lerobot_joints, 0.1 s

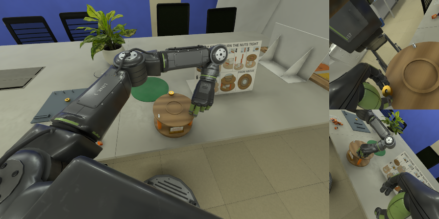R joints 130 67 -97 89 -54 89 151, 424 -320 344, -2 -2 -100, 51 86 -3, 36, tips 15 21 125, 23 72 125, 6 73 125, -10 40 66, -22 39 60. L joints 94 6 -91 65 127 -109 -118, 425 8 133, 0 -1 -100, 100 -3 0, 19, tips 16 -27 124, 23 -62 125, 6 -61 125, -11 -43 56, -22 -42 51. Torso joints 296. Base. Head 20 50. Camera 95 25 509, 60 22 -77, 34 -94 0
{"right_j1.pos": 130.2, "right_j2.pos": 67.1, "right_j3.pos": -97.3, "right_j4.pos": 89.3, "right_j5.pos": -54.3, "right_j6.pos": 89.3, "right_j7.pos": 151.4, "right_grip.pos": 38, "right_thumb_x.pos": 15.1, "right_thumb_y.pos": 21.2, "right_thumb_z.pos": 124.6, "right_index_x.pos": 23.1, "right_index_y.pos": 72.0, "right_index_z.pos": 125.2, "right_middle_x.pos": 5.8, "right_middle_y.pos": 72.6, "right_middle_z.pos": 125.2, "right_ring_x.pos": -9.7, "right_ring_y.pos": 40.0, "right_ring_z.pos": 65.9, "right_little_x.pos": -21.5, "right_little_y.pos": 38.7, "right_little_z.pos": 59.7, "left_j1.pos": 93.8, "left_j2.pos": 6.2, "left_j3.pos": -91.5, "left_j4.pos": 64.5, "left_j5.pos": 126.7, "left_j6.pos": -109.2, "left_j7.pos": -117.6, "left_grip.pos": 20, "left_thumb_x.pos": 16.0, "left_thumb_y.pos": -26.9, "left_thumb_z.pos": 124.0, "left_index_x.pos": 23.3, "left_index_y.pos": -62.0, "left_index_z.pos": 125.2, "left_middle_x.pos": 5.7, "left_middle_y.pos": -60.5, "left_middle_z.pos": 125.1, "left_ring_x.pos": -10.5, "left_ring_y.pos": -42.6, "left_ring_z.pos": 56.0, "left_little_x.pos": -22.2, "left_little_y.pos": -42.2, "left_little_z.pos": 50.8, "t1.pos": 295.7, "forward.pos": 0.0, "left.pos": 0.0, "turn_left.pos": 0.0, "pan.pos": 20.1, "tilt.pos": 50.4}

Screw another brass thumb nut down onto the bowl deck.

{"right_j1.pos": 130.3, "right_j2.pos": 67.0, "right_j3.pos": -97.2, "right_j4.pos": 89.2, "right_j5.pos": -54.3, "right_j6.pos": 89.4, "right_j7.pos": 151.5, "right_grip.pos": 38, "right_thumb_x.pos": 15.3, "right_thumb_y.pos": 21.4, "right_thumb_z.pos": 124.8, "right_index_x.pos": 23.2, "right_index_y.pos": 71.9, "right_index_z.pos": 125.2, "right_middle_x.pos": 5.8, "right_middle_y.pos": 72.7, "right_middle_z.pos": 125.2, "right_ring_x.pos": -9.7, "right_ring_y.pos": 40.0, "right_ring_z.pos": 65.0, "right_little_x.pos": -21.3, "right_little_y.pos": 38.6, "right_little_z.pos": 59.7, "left_j1.pos": 95.8, "left_j2.pos": 3.6, "left_j3.pos": -94.9, "left_j4.pos": 62.9, "left_j5.pos": 128.1, "left_j6.pos": -111.4, "left_j7.pos": -124.2, "left_grip.pos": 5, "left_thumb_x.pos": 14.1, "left_thumb_y.pos": -40.5, "left_thumb_z.pos": 120.2, "left_index_x.pos": 22.5, "left_index_y.pos": -56.9, "left_index_z.pos": 123.7, "left_middle_x.pos": 5.6, "left_middle_y.pos": -54.3, "left_middle_z.pos": 122.6, "left_ring_x.pos": -10.7, "left_ring_y.pos": -42.7, "left_ring_z.pos": 55.8, "left_little_x.pos": -21.7, "left_little_y.pos": -42.2, "left_little_z.pos": 50.9, "t1.pos": 294.8, "forward.pos": -0.1, "left.pos": 0.0, "turn_left.pos": 0.0, "pan.pos": 20.1, "tilt.pos": 50.3}
